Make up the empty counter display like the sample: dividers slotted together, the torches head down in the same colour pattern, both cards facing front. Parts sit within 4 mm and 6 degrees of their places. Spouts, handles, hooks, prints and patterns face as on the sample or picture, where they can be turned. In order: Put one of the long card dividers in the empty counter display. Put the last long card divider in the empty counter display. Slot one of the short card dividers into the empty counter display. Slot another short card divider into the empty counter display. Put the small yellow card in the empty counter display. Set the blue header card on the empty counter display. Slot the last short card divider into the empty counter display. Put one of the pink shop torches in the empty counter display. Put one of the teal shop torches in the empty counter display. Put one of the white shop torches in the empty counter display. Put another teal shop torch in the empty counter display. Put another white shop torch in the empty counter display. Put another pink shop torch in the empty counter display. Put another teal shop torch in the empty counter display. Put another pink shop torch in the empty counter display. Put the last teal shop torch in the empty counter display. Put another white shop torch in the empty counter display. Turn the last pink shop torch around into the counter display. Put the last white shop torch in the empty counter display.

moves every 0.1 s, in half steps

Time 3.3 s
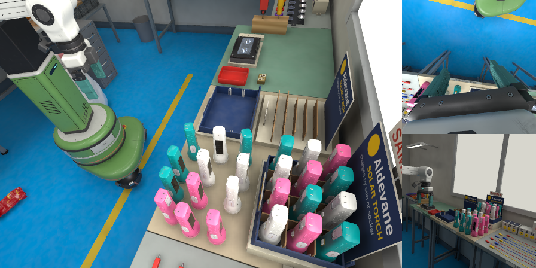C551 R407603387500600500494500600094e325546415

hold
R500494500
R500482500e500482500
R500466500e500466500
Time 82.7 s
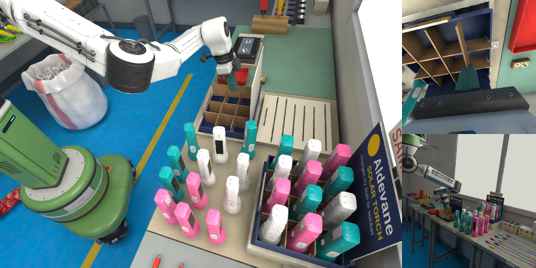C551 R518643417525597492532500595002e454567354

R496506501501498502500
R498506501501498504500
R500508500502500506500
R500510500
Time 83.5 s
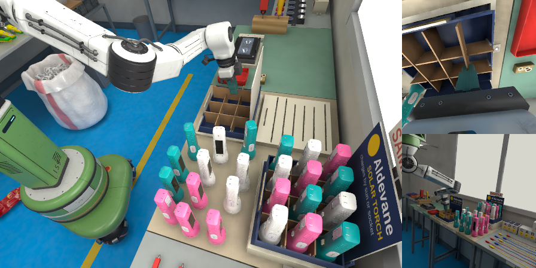C551 R518647416520598493531500595002e454567356

R500538500501500502500
R500532500
R499518498
R499508498
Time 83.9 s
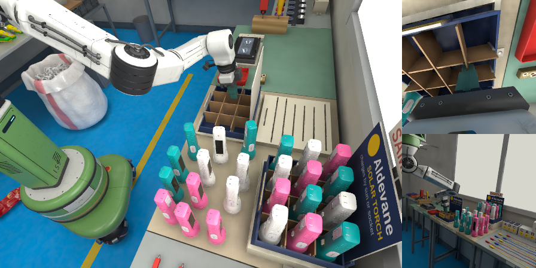C551 R518653417519598494531500595002e454571357

hold
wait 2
R500502500500500500514
hold
hold
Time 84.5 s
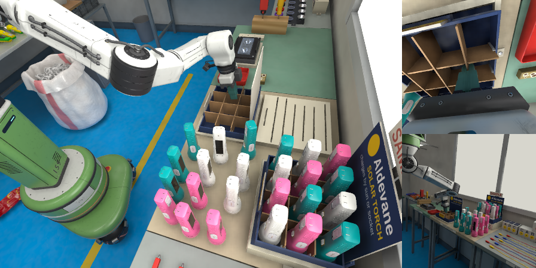C551 R518653417520598494531500595003e454571357

hold
hold
hold
R499494498
R496482501
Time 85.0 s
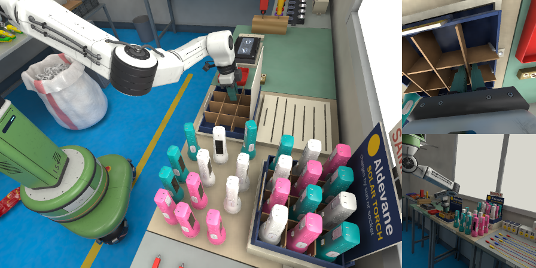C551 R518653416519598494531500595016e453571357

R492462503500500500536
R488434504e506464481
R482410498e505450472
R475400488e497446461
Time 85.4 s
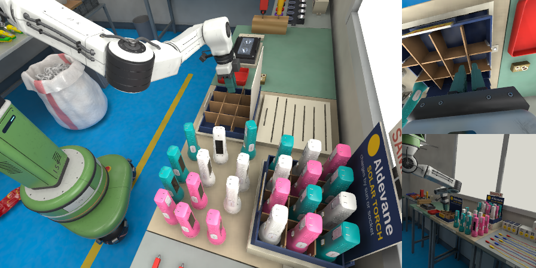C551 R515640417520598494531500595020e454564353

R471402472e489448452
R466414451499500498500
R465428429498500497500
R466450412
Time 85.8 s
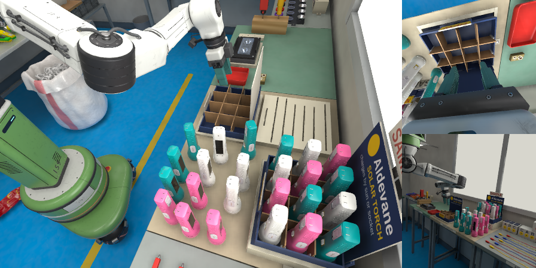C551 R510624409521598494531500595052e448555340

R468470401499500498500e438472424
R468488393499500498500
R469496392498500497500
R469500392e421492438
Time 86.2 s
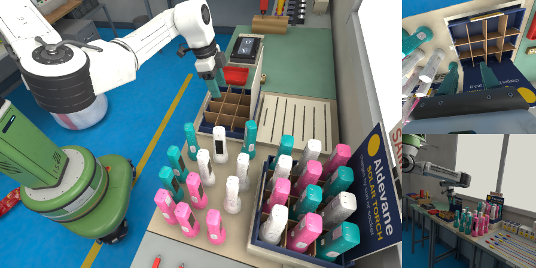C551 R502618385523597492531500595052e433551324

R472500393499500498500e419484442
R472500393499500498500e415486447
R470500394498500497500e415488454
R470500394e413486458
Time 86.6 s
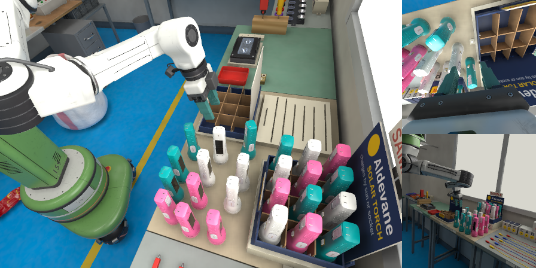C551 R497618365525596492531500595052e416549313

R471500391498500497500e416488466
R471498391e420488473
R472498393499500496500e421488477
R472500393e427488482
